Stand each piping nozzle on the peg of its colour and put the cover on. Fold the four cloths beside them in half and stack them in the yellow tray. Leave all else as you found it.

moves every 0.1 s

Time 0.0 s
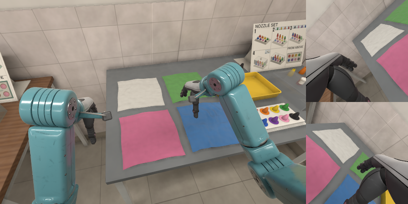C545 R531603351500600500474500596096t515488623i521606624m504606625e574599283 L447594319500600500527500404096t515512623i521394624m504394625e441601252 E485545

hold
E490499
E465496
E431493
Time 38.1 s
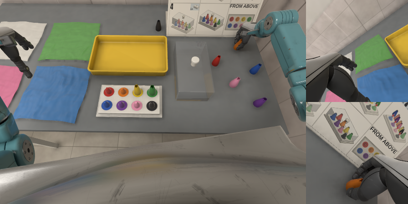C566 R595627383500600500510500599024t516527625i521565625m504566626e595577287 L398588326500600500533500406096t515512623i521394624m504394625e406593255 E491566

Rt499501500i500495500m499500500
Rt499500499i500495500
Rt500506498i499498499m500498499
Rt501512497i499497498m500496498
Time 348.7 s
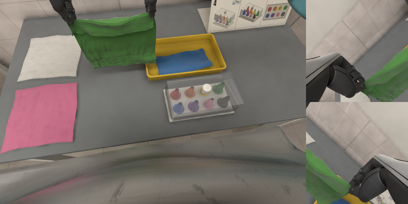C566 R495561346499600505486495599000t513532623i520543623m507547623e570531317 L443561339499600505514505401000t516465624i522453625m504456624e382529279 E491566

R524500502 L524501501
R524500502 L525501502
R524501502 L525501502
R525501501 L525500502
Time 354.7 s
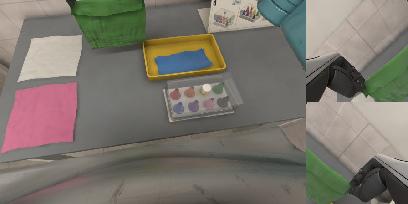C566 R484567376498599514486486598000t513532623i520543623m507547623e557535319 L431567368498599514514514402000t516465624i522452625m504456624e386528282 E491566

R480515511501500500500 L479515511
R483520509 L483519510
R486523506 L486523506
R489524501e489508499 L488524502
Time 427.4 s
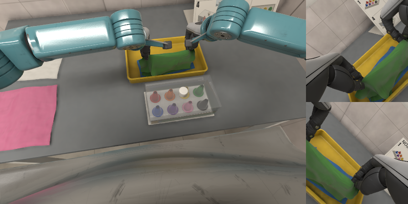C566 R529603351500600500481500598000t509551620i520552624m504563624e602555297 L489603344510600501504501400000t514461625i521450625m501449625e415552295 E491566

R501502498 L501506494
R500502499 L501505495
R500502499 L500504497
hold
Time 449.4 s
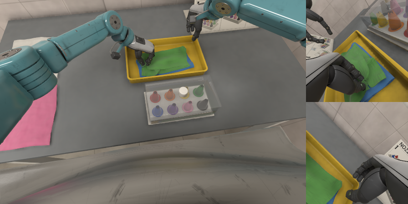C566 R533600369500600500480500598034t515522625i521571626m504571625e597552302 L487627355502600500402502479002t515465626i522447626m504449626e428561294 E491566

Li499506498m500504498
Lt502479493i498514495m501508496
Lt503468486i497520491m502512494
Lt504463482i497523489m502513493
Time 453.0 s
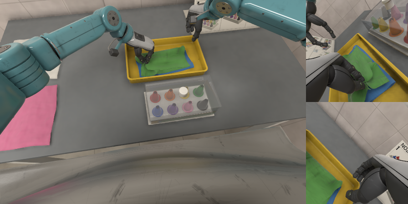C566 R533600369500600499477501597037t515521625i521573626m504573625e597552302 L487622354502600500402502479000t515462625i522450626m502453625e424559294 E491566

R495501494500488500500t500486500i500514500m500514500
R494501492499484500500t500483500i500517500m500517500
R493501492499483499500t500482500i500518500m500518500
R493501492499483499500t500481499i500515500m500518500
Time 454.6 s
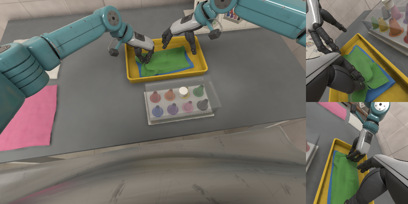C566 R519605354508600498406508534096t515488623i521606624m504606626e595551304 L487622354502600500402502479000t515462625i522450626m502453625e424559294 E491566

R489509489499483498500
R489509489499483498500
R490508490500483498500
R490508490500484498500
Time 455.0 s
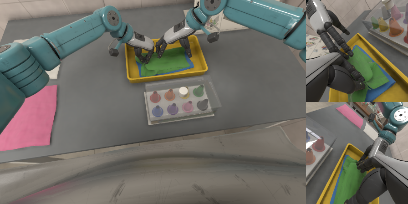C566 R515609349512599500401512509096t515488623i521606624m504606626e590553306 L487622354502600500402502479000t515462625i522450626m502453625e424559294 E491566

R491510490499485499500
R491512491499485499500
R491517493500489499500 Lt504467485i497521490m503510495
R493521495500494499500 Lt503474490i498516493m503507497
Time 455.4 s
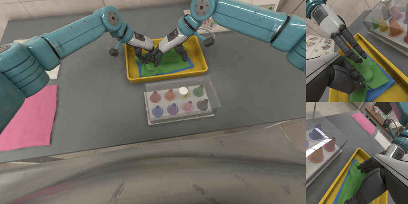C566 R511615346513599501401513490096t515488623i521606624m504606626e585556307 L487622354502600500402502479000t515462625i521450626m502453625e424559294 E491566

R495519496500497500500e494505501 Lt502481493i498512495m502505497
R497513498500498500500 Lm502506497
R498506500
hold
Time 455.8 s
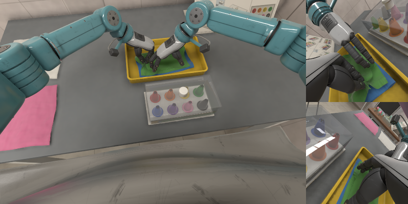C566 R510620345513599501402513488096t515488623i521606624m504606626e583558308 L487622354502600500402502479000t515462625i521449626m504452626e424559294 E491566

hold
hold
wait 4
R500501500502500500500
R500503500504500500500
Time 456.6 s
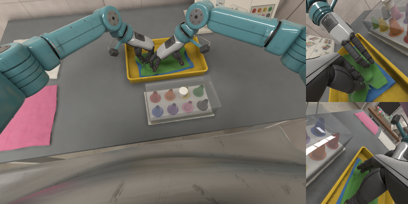C566 R510620345513599502402513488096t515488623i521606624m504606626e583558308 L487622354502600500402502479000t515462625i521449626m504452626e424559294 E491566

R499506500506499501500
R499507500508499501500
R499507500509499501500
R499507499509499501500
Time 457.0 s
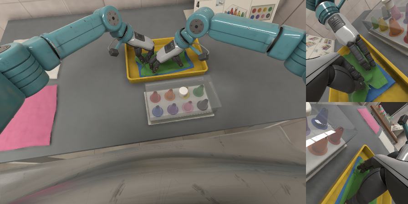C566 R510623346512598515402513489096t515488623i521606624m504606626e586559306 L487622354502600500402502479000t515462625i521449626m504452626e424559294 E491566

R499507499508499501500
R498506499507499501500
R499504500505499501500
R500502500503499501500
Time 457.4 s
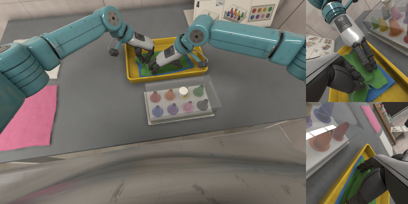C566 R509625346510597524402513488096t515488623i521606624m504606626e588561304 L487622354502600500402502479000t515462625i521449626m504452626e424559294 E491566

R500501500
R499501500501500500500
hold
hold
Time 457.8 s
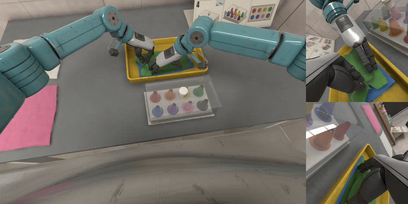C566 R509625346510596525402513488096t515488623i521606624m504606626e588561304 L487622354502600500402502479000t515462625i521449626m504452626e424559294 E491566

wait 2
R500501500
R500503500
R500504500
R500503500
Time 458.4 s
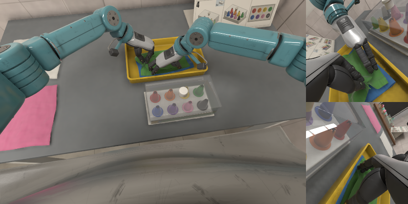C566 R509626346510596525402513488096t515488623i521606624m504606626e588561304 L487622354502600500402502479000t515462625i521449626m504452626e424559294 E491566

R501503500
R501503500
hold
R500503500
Ri501500500
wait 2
R501503500m501500499 Lt501482494i499512495m500506497
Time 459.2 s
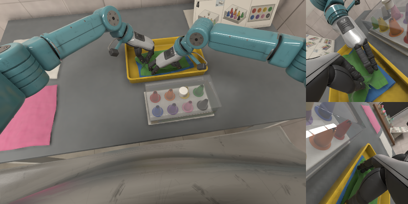C566 R509626346509596525401512488096t515488623i521605624m504606625e588562304 L487622354502600500402502479000t515462625i521449626m504452626e424559294 E491566

Lt501486495i499510496m500505497
L499500502t500488496i500508497m500504498
Rm500501500 L499499503t500490497i500507497
L499498504t500491498i500506498m500503499
L500498504
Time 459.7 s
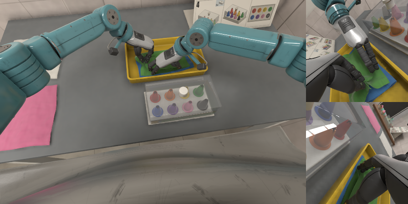C566 R509626346509596525401512488096t515488623i521605624m504607625e588562304 L487622355502600500402502479000t516462625i522449626m504452626e425559294 E491566

Ri501501500 L500499504
Rm500500501 L499499504
L499498504501500500500
L499498504
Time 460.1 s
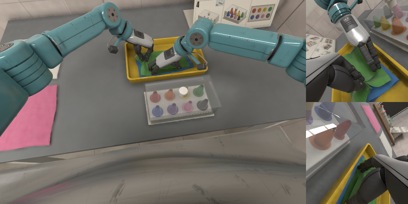C566 R509626346509596525401512488096t515488623i521606624m504607625e588562304 L486621357502600501402502479000t516462626i522449626m503452626e426558295 E491566

L499499503
L499499503
Rm500499500
hold
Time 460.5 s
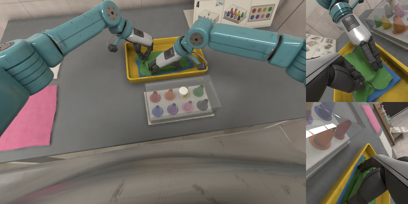C566 R509626346509596525401512488096t515488623i521606624m504607625e588562304 L486621358502600501402502479000t516462626i522449626m503452626e427558295 E491566

hold
Rm501499500
hold
Rm501499500
Ri501499500
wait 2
R501503499
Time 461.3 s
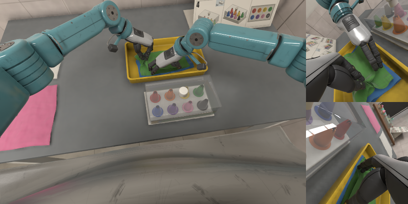C566 R509626346509596525401512488096t515488623i521607624m504606625e588562304 L486621358502600501402502479000t516462626i522449626m503452626e427558295 E491566

L500499501
L500498502
Ri501498501 L500498503
R501504500 L500498503
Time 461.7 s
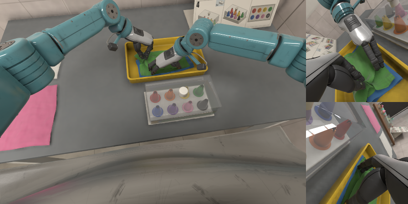C566 R509627346509596525401512489096t515488623i521606624m504606625e588562304 L486620359502600501402502479000t516462626i522449626m503452626e428558295 E491566

Ri501497501 L500498502
R501503500i501496501 L500498502
Ri501496501 L500498503
Ri501495501 L500498503
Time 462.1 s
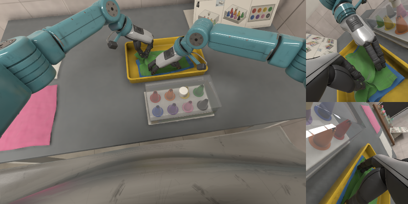C566 R509627346508596525401512488096t515488623i521605624m504606625e588562304 L486619359502600501402502479000t516462626i522449626m503452626e429557296 E491566

Ri501493502
R502503500i501493502
Ri501492502
Ri501492502
R502504500i500491502
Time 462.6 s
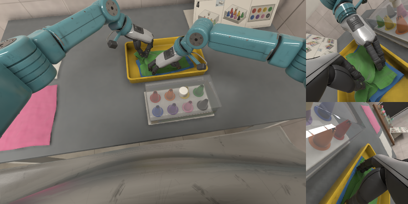C566 R508626346508596525401511488096t515488623i521600625m504606625e588562304 L486619360502600501402502479000t516462626i522449626m503452626e429557296 E491566

Ri500492502
Ri500492502
R503504500i501493502
hold
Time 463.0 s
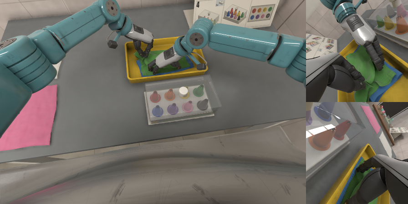C566 R508626346508596525401511488096t515488623i520596627m504606625e588562304 L486619360502600501402502479000t516462626i522449626m503452626e429557296 E491566

Ri501494501
R502504500i501495501
Ri501497500
Ri501498500
R503503500i501499500
R503498500i501499500
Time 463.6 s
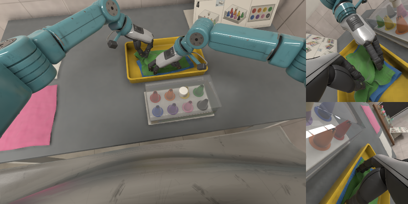C566 R509626346508596525401512488096t515488623i521595627m504606625e588562304 L486619360502600501402502479000t516462626i522449626m503452626e429557296 E491566

R503492501500500497500
R504484502
R506478502498500499500i500508499 L500499500
R511478504495500501500i500511498
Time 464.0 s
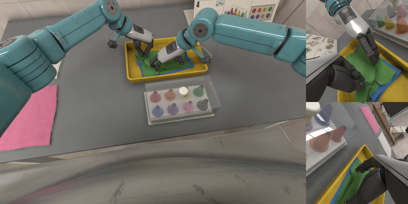C566 R511619346510597523402513488096t515488623i522599626m504606625e589559304 L486618360502600501402502479000t516462626i522449626m503452626e429557296 E491566

R515481506492500502500i500510498
R517483508491501503500
R518484507491501503500
R520485507493501503500
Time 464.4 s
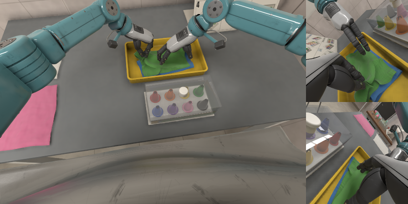C566 R518612349506599511401508488096t515488623i522605624m504606625e592555304 L486618360502600501402502479000t516462626i522449626m503452626e429557296 E491566

R521487507494500502500
R521488506495500502500
R521489506496500502500
R520491506496500501500
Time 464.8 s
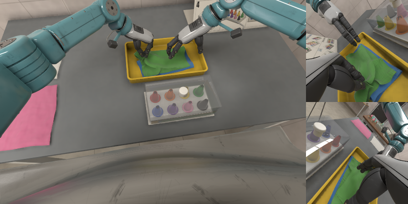C566 R527607351503600504401504487096t515488623i522605624m504606625e596553303 L486618360502600501402502479000t516462626i522449626m503452626e429557296 E491566

R517492505496500501500
R513494504497500501500
R509496503498500501500
hold
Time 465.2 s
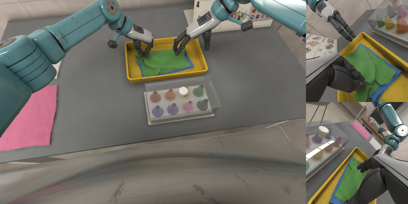C566 R532604352502600500401501487096t515488623i522605624m504606625e597552302 L486618360502600501402502479000t516462626i522449626m503452626e429557296 E491566

R501499500
hold
R500500500
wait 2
L500500498t500488496i498508497m501504498
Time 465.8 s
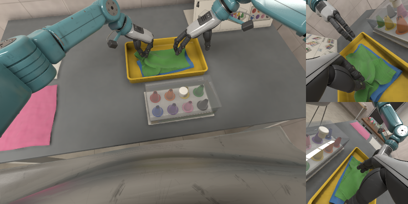C566 R532604352502600500401502487096t515488623i522605624m504606625e597552302 L486618360502600501402502479000t516462626i522449626m503452626e429557296 E491566

L500500495t500487496i498509497
L499501492t500486495
L499501490
L500501490
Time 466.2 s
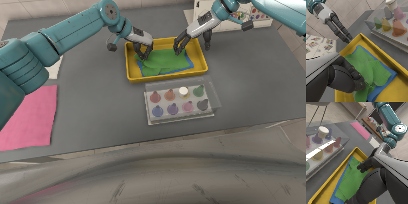C566 R532604352502600500401502487096t515488623i522605624m504606625e597552302 L486619356502600501402502479000t515462626i521450626m504452626e425558295 E491566

L501501490e488499498
L501502489
L501502489
L500503489
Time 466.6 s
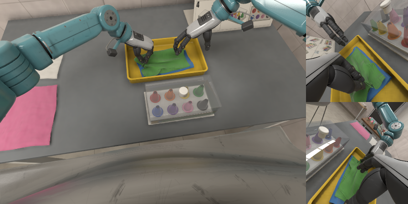C566 R532604352502600500401502487096t515488623i522605624m504606625e597552302 L486619352502600501402502479000t515463626i521450626m504453626e420558294 E491566

L501503490
L501503491
L501502492
L500501494
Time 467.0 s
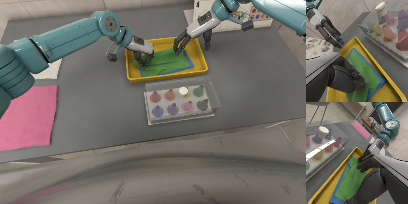C566 R532604352502600500401502487096t515488623i522605624m504606625e597552302 L487620348502600501402502479000t515463626i521450626m504453626e417559292 E491566

L500501497
hold
hold
L500500499
hold
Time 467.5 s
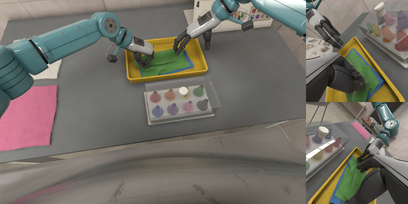C566 R532604352502600500401502487096t515488623i522605624m504606625e597552302 L487621347502600501402502479000t515463626i521450626m504453626e416559292 E491566

hold
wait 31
L502501500
L503501500
L505502500
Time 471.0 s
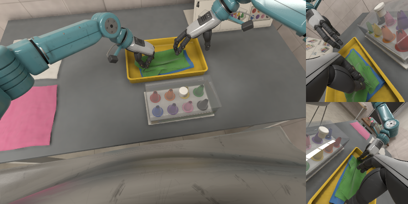C566 R532604352502600500401502487096t515488623i522605624m504606625e597552302 L487621347502600501402502479000t515463626i521450626m504453626e416559292 E491566

L505503499
L505503498
L504504497
L503504497
